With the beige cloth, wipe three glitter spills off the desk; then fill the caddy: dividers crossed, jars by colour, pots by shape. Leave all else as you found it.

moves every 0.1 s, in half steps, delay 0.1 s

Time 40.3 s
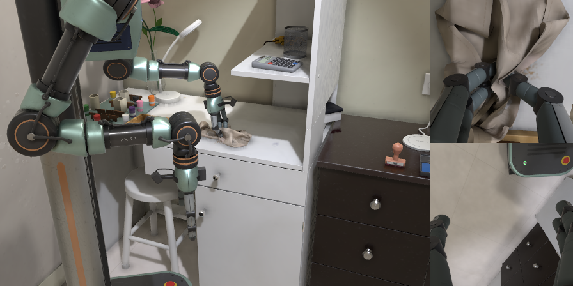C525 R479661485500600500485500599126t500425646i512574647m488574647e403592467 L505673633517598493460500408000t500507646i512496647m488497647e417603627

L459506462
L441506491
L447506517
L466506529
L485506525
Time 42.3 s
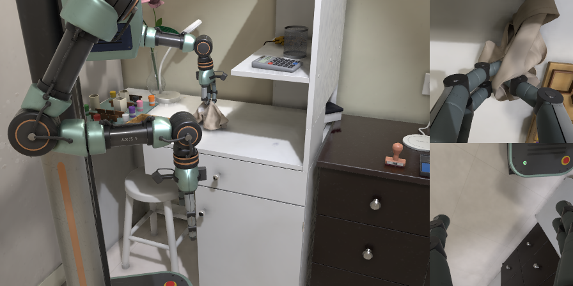C525 R479661485500600500485500599126t500425646i512574647m488574647e403592467 L491656679504600505460506409000t500508646i512496647m488497647e413576665

L494494611511500507500
L494496608511500507500
L492500605511500510500
L493508597510500508500
L496520584509500507500
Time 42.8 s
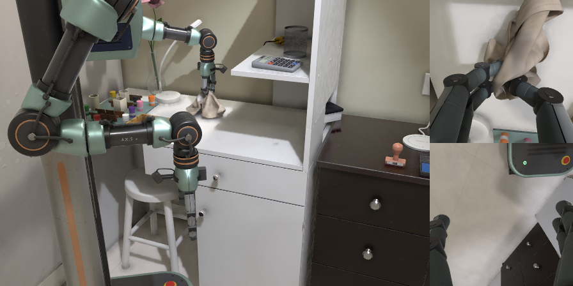C525 R479661485500600500485500599126t500425646i512574647m488574647e403592467 L489656707497599513460511409000t500507646i512496647m488497647e422575667

L496534572508500505500
L497548550508500505500
L496554533
L498550520
L498536513503500501500
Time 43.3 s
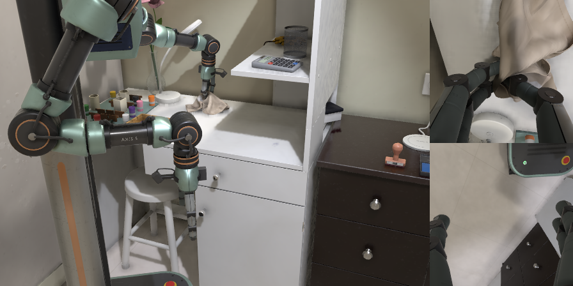C525 R479661485500600500485500599126t500425646i512574647m488574647e403592467 L488668720493598517459513409000t500507646i512496647m488497647e436581662

L500518507
hold
hold
hold
hold
Lt500472482i500521487m500522487
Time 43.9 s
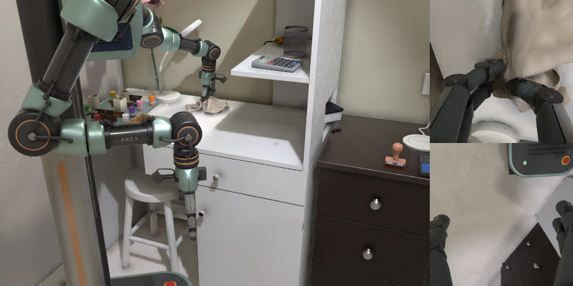C525 R479661485500600500485500599126t500425646i512574647m488574647e403592467 L488670721493598517459513410000t500507646i512496647m488497647e439582661

Lt500489492i500506494m500505494
Lt500509499i500488499m500487499
Lt500517500i500482500m500480500
Lt500519501i500480501m500479501
Lt500512501i500489501m500488501
Lt500504500m500496500
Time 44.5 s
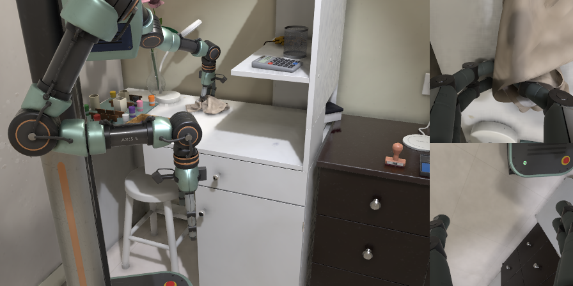C525 R479661485500600500485500599126t500425646i512574647m488574647e403592467 L488670721493598518459513410028t500523645i512478646m488478646e438582661

hold
L498494497t500507500i500493500m500493500
L500488496
L500480496
L501472497
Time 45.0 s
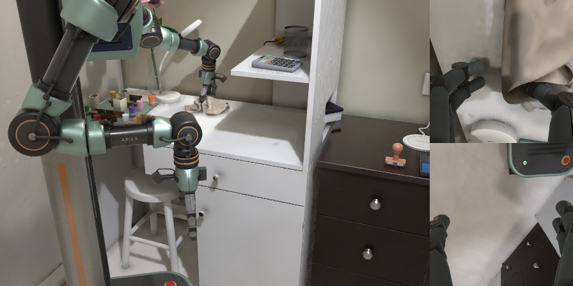C525 R479661485500600500485500599126t500425646i512574647m488574647e403592467 L489668721493598518459513410044t500531645i512470646m488470647e437581662

L500462496
L500448493
L499442494
L499450494
L500468496
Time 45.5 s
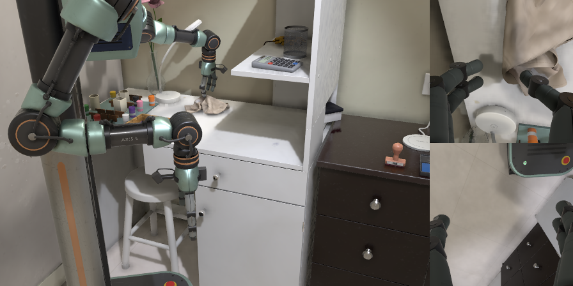C525 R479661485500600500485500599126t500425646i512574647m488574647e403592467 L489657720493598518459514410045t500532645i512470646m488469647e430577666

L501484497
hold
hold
Lt500492500i500508500m500508500
Lt500489500i500512500m500512500
Lt500489500i500512500m500512500
